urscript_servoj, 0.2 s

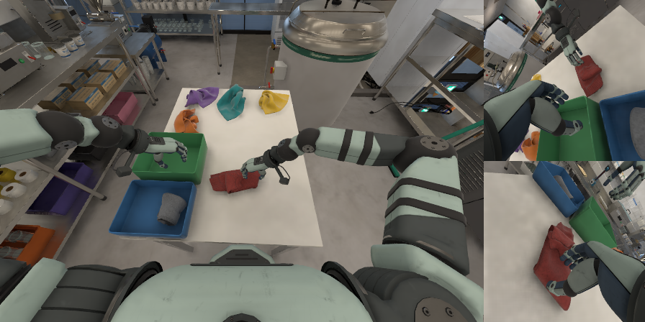R joints 95 39 72 110 38 -6 -100, 431 -45 841, 0 0 -100, 13 99 0, 44, tips 13 11 104, 18 68 105, 3 68 105, -11 69 102. L joints 163 47 7 125 13 -23 -81, 415 220 972, 0 1 -100, -49 87 1, 46, tips 13 -10 104, 17 -69 105, 3 -68 105, -11 -69 102. Torso joints 690. Base. Head 0 56. Camera 125 1 1411, 56 0 -83, 0 -100 0
servoj([1.6582, 0.6802, 1.2586, 1.9186, 0.6686, -0.1124, -1.7538]) # right
rq_move(115) # right
set_thumb([0.013, 0.011, 0.104]) # right
set_index([0.018, 0.068, 0.105]) # right
set_middle([0.003, 0.068, 0.105]) # right
set_ring([-0.011, 0.069, 0.102]) # right
servoj([2.8444, 0.8158, 0.1278, 2.1896, 0.2302, -0.4099, -1.4061]) # left
rq_move(110) # left
set_thumb([0.013, -0.010, 0.104]) # left
set_index([0.017, -0.069, 0.105]) # left
set_middle([0.003, -0.068, 0.105]) # left
set_ring([-0.011, -0.069, 0.102]) # left
set_torso([0.690])
set_base([0.000, 0.000, 0.0000])
set_head([0.0000, 0.9778])

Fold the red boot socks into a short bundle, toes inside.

servoj([1.6299, 0.6733, 1.2386, 1.8985, 0.6408, -0.0988, -1.7830]) # right
set_index([0.018, 0.068, 0.106]) # right
rq_move(109) # left
set_index([0.017, -0.068, 0.105]) # left
set_middle([0.003, -0.069, 0.105]) # left
set_base([0.000, 0.000, -0.0001])
